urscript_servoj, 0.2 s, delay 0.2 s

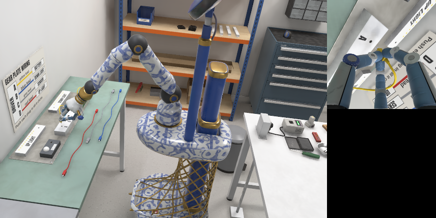R joints -22 29 -9 116 -28 -4 32, 618 134 936, 63 13 -77, 75 15 64, 3, tips 0 -6 143, 11 3 145, -10 3 145. Torso joints 528. Base. Camera 44 1389 1895, 3 -84 -55, -99 -9 9
servoj([-0.3773, 0.4982, -0.1568, 2.0162, -0.4851, -0.0750, 0.5649])
rq_move(250)
set_thumb([0.000, -0.006, 0.143])
set_index([0.011, 0.003, 0.145])
set_middle([-0.010, 0.003, 0.145])
set_torso([0.528])
set_base([0.000, 0.000, 0.0000])

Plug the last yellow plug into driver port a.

servoj([-0.4588, 0.5477, -0.2507, 2.0198, -0.4435, -0.1309, 0.5569])
rq_move(227)
set_thumb([0.000, 0.000, 0.140])
set_index([-0.022, -0.006, 0.120])
set_middle([0.023, -0.006, 0.120])
set_base([0.000, 0.000, 0.0001])
